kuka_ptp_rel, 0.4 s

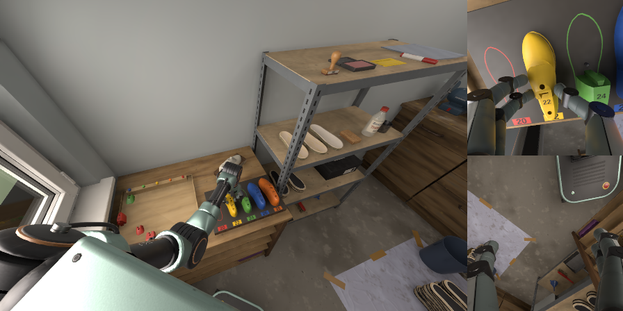R joints -45 8 132 0 -86 -76, 182 -281 937, 1 -10 -100, 15 98 -10, 126, tips 0 -75 146, 12 74 147, -12 74 147. L joints 21 -6 67 -8 -89 117, 529 191 908, -1 3 -100, 42 -91 -3, 29, tips 0 20 146, 12 -31 146, -12 -21 147. Torso joints 917. Base. Camera 127 28 1680, 65 24 -72, 35 -94 0

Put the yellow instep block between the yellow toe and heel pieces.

L: PTP_REL {A1 0.07, A2 0.19, A3 -1.61, A4 0.17, A5 1.54, A6 0.13}
L: GRIP(14.2)
